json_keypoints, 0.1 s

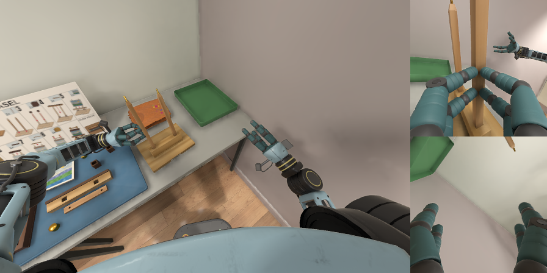R 405 -242 250, 91 40 14, -37 61 70, 112, tips 19 -66 131, 19 66 131, -19 66 131, -19 -66 131. L 531 201 169, 4 -100 9, -98 -2 19, 2, tips 18 10 129, 19 -9 129, -19 -9 130, -19 9 130. Base. Camera 123 -12 637, 58 -10 -81, -17 -99 0
{"right": {"points": [296.1, -289.5, 233.7, 429.6, -281.8, 204.2, 380.2, -201.3, 296.0], "thumb": [18.6, -65.9, 131.1], "index": [18.6, 65.8, 131.2], "middle": [-18.6, 65.8, 131.2], "ring": [-18.6, -65.8, 131.2]}, "left": {"points": [526.4, 320.2, 158.5, 520.2, 200.5, 171.0, 542.2, 201.0, 166.8], "thumb": [18.3, 9.7, 128.9], "index": [18.6, -8.9, 129.4], "middle": [-18.6, -9.2, 129.6], "ring": [-18.6, 8.9, 130.0]}, "base": [0.0, 0.0, 0.000]}

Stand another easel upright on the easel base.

{"right": {"points": [296.7, -289.5, 233.5, 430.1, -281.8, 204.0, 380.8, -201.4, 295.9], "thumb": [18.6, -65.8, 131.2], "index": [18.6, 65.7, 131.2], "middle": [-18.6, 65.7, 131.2], "ring": [-18.6, -65.7, 131.2]}, "left": {"points": [523.0, 318.2, 139.1, 518.0, 198.5, 151.0, 537.6, 199.0, 147.3], "thumb": [18.2, -20.8, 104.2], "index": [18.6, 21.2, 112.4], "middle": [-18.6, 20.8, 110.6], "ring": [-18.6, -29.9, 95.2]}, "base": [0.0, -0.1, -0.001]}
